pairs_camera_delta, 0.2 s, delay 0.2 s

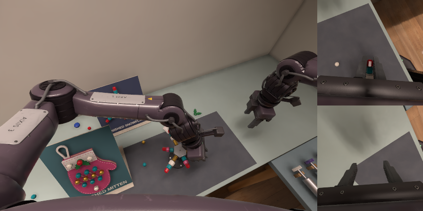R 387 56 663, 1 58 82, -11 81 -57, 60. L 174 180 592, 50 55 67, -11 81 -57, 13. Base. Head 2 54. Camera 1508, -1 -58 -82

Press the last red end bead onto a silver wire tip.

R: position x=-1 y=+0 z=+0 | L: position x=+1 y=+1 z=+1 rotation rx=+0.1 ry=-1.2 rz=+0.8 grip=-13 | base forward=+0 left=+0 turn_left=+0.0
